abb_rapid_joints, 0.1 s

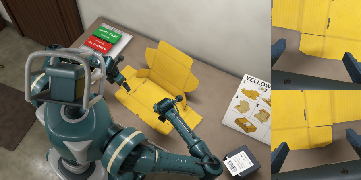R joints 59 53 -75 130 57 -85 -111, 379 -165 114, 25 9 -96, 9 -99 -7, 110. L joints 53 48 -68 129 55 -91 -112, 383 147 113, 24 -9 -97, -9 -99 7, 110. Torso joints 383. Base. Camera -171 -498 1366, 39 37 -84, 65 -76 -4
T_ROB_R: MoveAbsJ [59.5,53.4,-74.7,130.4,57.4,-85.0,-110.6], vmax, fine, tool0;
T_ROB_R: g_MoveTo 109.9;
T_ROB_L: MoveAbsJ [53.3,47.6,-67.6,128.5,55.2,-91.1,-111.6], vmax, fine, tool0;
T_ROB_L: g_MoveTo 109.9;
Set_torso [382.5];
Set_base [0.0,0.0,0.0];

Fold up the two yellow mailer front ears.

T_ROB_R: MoveAbsJ [59.2,53.4,-74.7,130.0,57.8,-84.5,-110.9], vmax, fine, tool0;
T_ROB_R: g_MoveTo 104.9;
T_ROB_L: MoveAbsJ [53.0,47.8,-67.5,128.2,55.4,-90.4,-111.9], vmax, fine, tool0;
T_ROB_L: g_MoveTo 104.9;
Set_base [0.1,0.0,0.0];
